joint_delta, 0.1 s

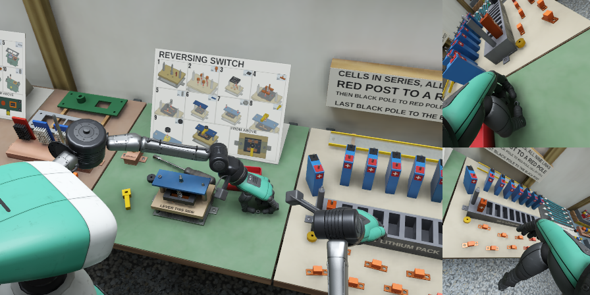R joints 73 65 -39 109 -114 89 -147, 535 -308 1069, 0 0 -100, 100 0 0, 96, tips 15 -12 123, 21 106 124, 4 106 125, -13 107 122, -28 104 102. L joints 99 22 -108 70 105 -37 -13, 619 2 847, 0 0 -100, -58 81 0, 8, tips 18 -31 107, 18 -63 108, 7 -44 72, -10 -40 65, -21 -39 59. Torso joints 225. Base. Camera -41 -550 1926, 50 52 -69, 68 -73 -5

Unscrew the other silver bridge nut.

R500500500501500500500500 L514506507510500486507499t500500500i500500500m500500502r500500500l501500501 B500500500
